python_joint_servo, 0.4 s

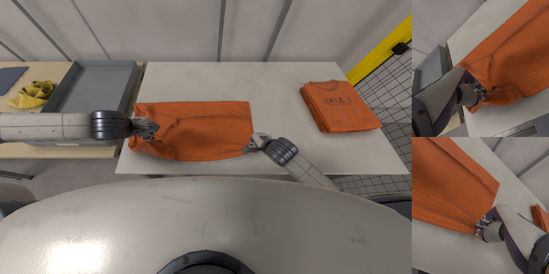R joints -12 44 -25 135 8 -76 46, 359 -218 854, -6 0 -100, 100 0 -6, 0, tips 15 40 125, 22 52 126, 3 48 124, -13 47 121, -28 48 109. L joints 92 69 -119 143 39 -69 87, 364 226 954, -16 -1 -99, -99 0 16, 0, tips 14 -40 125, 21 -50 125, 5 -49 126, -13 -47 122, -28 -49 109. Torso joints 767. Base. Head 0 63. Camera 113 0 1458, 45 0 -89, 0 -100 0
right.servo_j([-0.206, 0.763, -0.433, 2.361, 0.148, -1.329, 0.808])
right.gripper.move(0.000)
right.move_thumb(0.015, 0.040, 0.125)
right.move_index(0.022, 0.052, 0.126)
right.move_middle(0.003, 0.048, 0.124)
right.move_ring(-0.013, 0.047, 0.121)
right.move_little(-0.028, 0.048, 0.109)
left.servo_j([1.606, 1.198, -2.082, 2.500, 0.682, -1.210, 1.519])
left.gripper.move(0.000)
left.move_thumb(0.014, -0.040, 0.125)
left.move_index(0.021, -0.050, 0.125)
left.move_middle(0.005, -0.049, 0.126)
left.move_ring(-0.013, -0.047, 0.122)
left.move_little(-0.028, -0.049, 0.109)
torso.move(0.767)
base.move(0.000, 0.000, 0.000)
head.move(0.001, 1.101)

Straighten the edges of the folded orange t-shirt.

right.servo_j([-0.023, 0.728, -0.429, 2.310, 0.329, -1.496, 0.744])
right.move_thumb(0.020, 0.077, 0.106)
right.move_index(0.018, 0.029, 0.115)
right.move_middle(0.004, 0.041, 0.120)
left.servo_j([1.725, 1.214, -2.002, 2.415, 0.980, -1.214, 1.330])
left.move_thumb(0.020, -0.077, 0.105)
left.move_index(0.019, -0.029, 0.116)
left.move_middle(0.005, -0.037, 0.120)
left.move_little(-0.028, -0.048, 0.109)
head.move(0.000, 1.098)
